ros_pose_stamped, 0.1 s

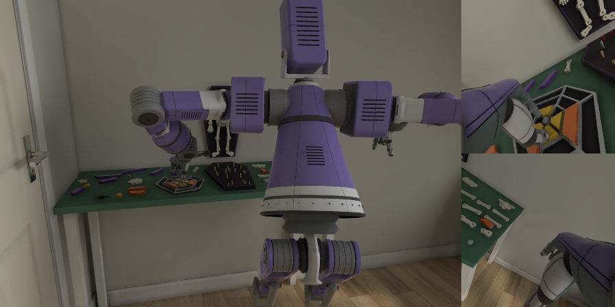R 360 -406 161, 0 0 -100, 98 17 0, 72, tips 15 -12 123, 15 106 124, 6 44 74, -10 40 66. L 295 459 41, 20 11 -97, -84 -50 -23, 13, tips 15 -27 125, 15 -67 126, 7 -43 69, -10 -41 63. Base. Camera -942 205 469, 97 3 -25, 4 -100 1
right_pose: {position: {x: 0.3603, y: -0.4055, z: 0.1610}, orientation: {x: 0.642, y: 0.766, z: 0.000, w: 0.001}}
right_gripper: {position: 0.0718}
right_thumb: {thumb_x: 0.0151, thumb_y: -0.0123, thumb_z: 0.1230}
right_index: {index_x: 0.0153, index_y: 0.1056, index_z: 0.1237}
right_middle: {middle_x: 0.0060, middle_y: 0.0435, middle_z: 0.0742}
right_ring: {ring_x: -0.0100, ring_y: 0.0400, ring_z: 0.0658}
left_pose: {position: {x: 0.2950, y: 0.4593, z: 0.0408}, orientation: {x: -0.863, y: 0.492, z: -0.059, w: 0.099}}
left_gripper: {position: 0.0133}
left_thumb: {thumb_x: 0.0148, thumb_y: -0.0269, thumb_z: 0.1245}
left_index: {index_x: 0.0149, index_y: -0.0670, index_z: 0.1258}
left_middle: {middle_x: 0.0066, middle_y: -0.0433, middle_z: 0.0693}
left_ring: {ring_x: -0.0100, ring_y: -0.0409, ring_z: 0.0630}
base: {forward: 0.0000, left: 0.0000, turn_left: 0.000}

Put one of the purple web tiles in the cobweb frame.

right_pose: {position: {x: 0.3602, y: -0.4056, z: 0.1610}, orientation: {x: 0.642, y: 0.766, z: 0.001, w: 0.001}}
right_gripper: {position: 0.0717}
right_thumb: {thumb_x: 0.0149, thumb_y: -0.0120, thumb_z: 0.1231}
right_index: {index_x: 0.0154, index_y: 0.1057, index_z: 0.1241}
right_middle: {middle_x: 0.0059, middle_y: 0.0433, middle_z: 0.0747}
right_ring: {ring_x: -0.0100, ring_y: 0.0401, ring_z: 0.0657}
left_pose: {position: {x: 0.2887, y: 0.4696, z: 0.0528}, orientation: {x: -0.863, y: 0.492, z: -0.059, w: 0.098}}
left_gripper: {position: 0.0126}
left_thumb: {thumb_x: 0.0146, thumb_y: -0.0270, thumb_z: 0.1245}
left_index: {index_x: 0.0144, index_y: -0.0664, index_z: 0.1253}
left_middle: {middle_x: 0.0066, middle_y: -0.0429, middle_z: 0.0727}
left_ring: {ring_x: -0.0099, ring_y: -0.0399, ring_z: 0.0660}
base: {forward: 0.0000, left: 0.0001, turn_left: 0.000}
